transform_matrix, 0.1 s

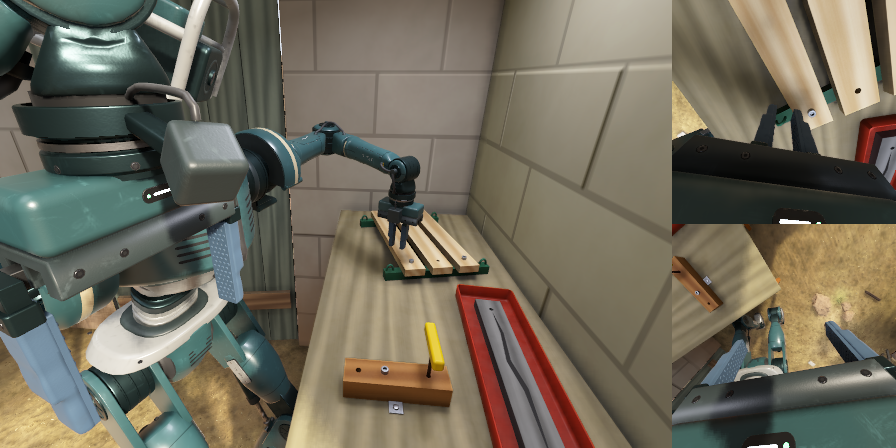R 320 -252 1161, 0 0 -100, 0 -100 0, 110. L 325 425 911, -1 1 -100, 98 -18 -1, 22. Base. Camera 496 -360 1322, -38 83 -41, 91 42 0
right matrix: 1.000 -0.001 0.000 0.320 -0.001 -1.000 0.000 -0.252 0.000 0.000 -1.000 1.161; gripper: 0.110
left matrix: 0.180 0.984 -0.005 0.325 0.984 -0.180 0.009 0.425 0.008 -0.007 -1.000 0.911; gripper: 0.022
base: 0.000 0.000 0.000

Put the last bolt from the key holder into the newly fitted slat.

right matrix: 1.000 -0.001 0.000 0.320 -0.001 -1.000 0.001 -0.252 0.000 -0.001 -1.000 1.161
left matrix: 0.106 0.994 -0.001 0.340 0.994 -0.106 0.000 0.361 0.000 -0.001 -1.000 0.912
